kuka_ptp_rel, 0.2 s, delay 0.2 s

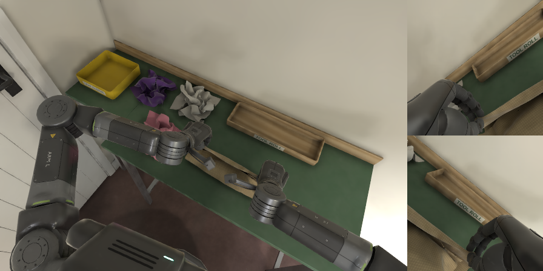R joints 121 39 -111 125 49 -72 95, 517 -112 61, 18 1 -98, 98 1 18, 0, tips 16 43 122, 23 56 124, 6 54 123, -10 43 56, -22 42 51. L joints 105 42 -92 123 47 -81 83, 523 111 73, 18 -2 -98, -98 3 -19, 0, tips 16 -41 123, 23 -54 124, 6 -52 124, -10 -43 56, -22 -42 51. Torso joints 174. Base. Camera 164 -59 775, 47 23 -85, 49 -87 4

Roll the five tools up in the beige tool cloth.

R: PTP_REL {A1 -1.00, A2 0.26, A3 -1.49, A4 3.58, A5 -6.38, A6 -2.54, A7 4.08}
L: PTP_REL {A1 -1.77, A2 0.74, A3 -1.72, A4 4.77, A5 -6.95, A6 -2.50, A7 4.53}
SET_torso({t1 -0.8})
